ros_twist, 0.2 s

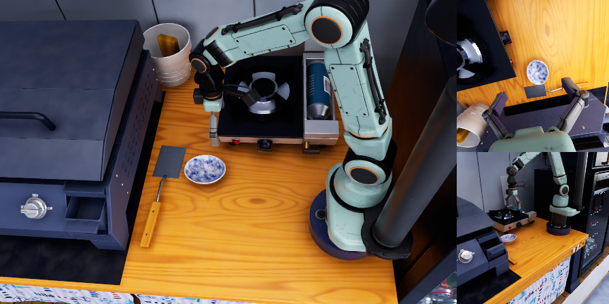R 292 -128 207, 0 0 -100, 0 100 0, 92. Camera 157 408 909, 12 -55 -83, -99 -9 -9

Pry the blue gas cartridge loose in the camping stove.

twist: {linear: {x: -0.006, y: -0.004, z: 0.000}, angular: {x: 0.00, y: 0.00, z: -0.04}}
gripper: {position: 0.092}
